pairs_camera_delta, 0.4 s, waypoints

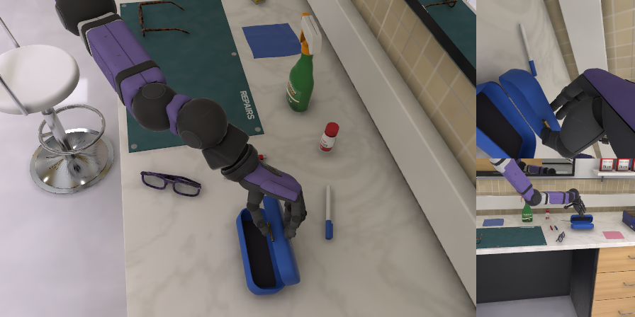R 69 119 683, 6 93 36, 98 -12 14, 23, tips 15 27 122, 21 67 123, 4 63 123, -12 58 119, -28 60 107. Base. Camera 721, 4 -59 -81

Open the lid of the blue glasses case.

position x=+20 y=-2 z=+4 rotation rx=-2.8 ry=-13.0 rz=+9.6 grip=-15 thumb thumb_x=+0 thumb_y=+13 thumb_z=-4 index index_x=+0 index_y=-8 index_z=-2 middle middle_x=+0 middle_y=-6 middle_z=-2 little little_x=+0 little_y=+0 little_z=+0 | base forward=+0 left=+0 turn_left=+0.0
